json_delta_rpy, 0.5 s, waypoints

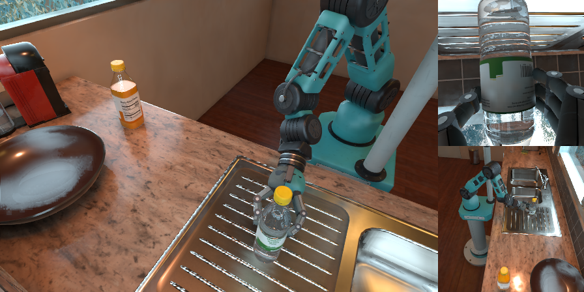R 120 559 102, -13 89 -44, -99 -14 1, 54, tips 0 -38 122, 19 29 123, 0 31 123, -19 31 123. Camera 90 864 575, 36 -65 -67, -87 -50 2

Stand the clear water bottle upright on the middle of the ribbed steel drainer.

{"arm": {"position": {"x": 0.4, "y": 0.1, "z": -2.4}, "rotation": {"roll": -0.2, "pitch": 0.0, "yaw": 0.0}, "grip": 0.60, "thumb": {"thumb_x": 0.0, "thumb_y": -6.1, "thumb_z": -0.1}, "index": {"index_x": 0.0, "index_y": 6.4, "index_z": -0.1}, "middle": {"middle_x": 0.0, "middle_y": 6.5, "middle_z": -0.1}, "ring": {"ring_x": 0.0, "ring_y": 6.3, "ring_z": -0.3}}}
